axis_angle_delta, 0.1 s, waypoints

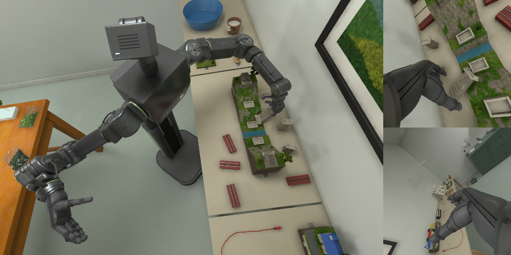R 264 -490 598, 88 47 -10, 44 -87 -22, 81, tips 13 -10 103, 18 89 104, 3 90 105, -11 90 102, -24 88 86. L 476 369 154, -40 29 -87, -78 38 49, 49, tips 13 2 105, 13 -81 105, 5 -37 63, -8 -34 55, -18 -33 50. Base. Camera 530 -290 1115, -33 29 -90, 80 59 -10

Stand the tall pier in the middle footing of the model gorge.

right position: -0.1 0.0 0.0; rotation: -0.21 -0.93 0.30 0.1
left position: 0.0 0.1 -1.9; rotation: 0.48 0.02 -0.88 26.2; gripper: 4.8; thumb: 0.0 0.0 0.0; index: 0.0 0.0 0.0; middle: 0.0 0.0 0.0; little: 0.0 0.0 0.0
base: 0.0 0.0 0.0
